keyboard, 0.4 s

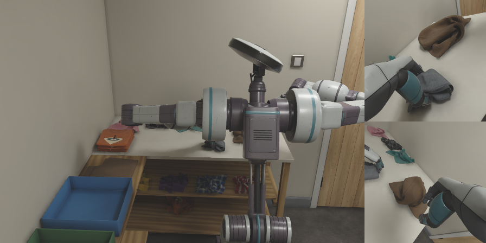R 579 810 1893, 0 100 1, -38 -1 92, 35, tips 22 30 153, 30 85 155, 6 86 155. L 204 995 1888, 0 100 0, -39 0 -92, 41, tips 22 -26 154, 30 -87 155, 6 -87 155. Base. Camera 1815, 0 41 91, 100 0 0

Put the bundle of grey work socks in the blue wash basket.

R> x1 L> x39 thumb 1 -22 -6 index 0 16 -4 middle 0 7 -2
